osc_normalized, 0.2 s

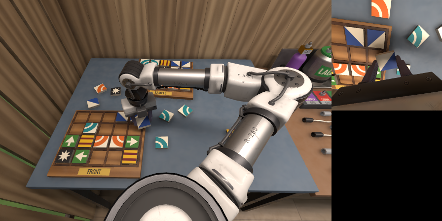R 605 91 74, 1 -1 -100, 33 -94 1, 49. Base. Head 0 52. Camera 245 0 595, 62 0 -79, 0 -100 0

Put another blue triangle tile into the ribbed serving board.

[-0.029, 0.272, -0.013, 0.002, 0.003, -0.176, 0.28, 0.000, 0.000, 0.000, 0.000, 0.000]
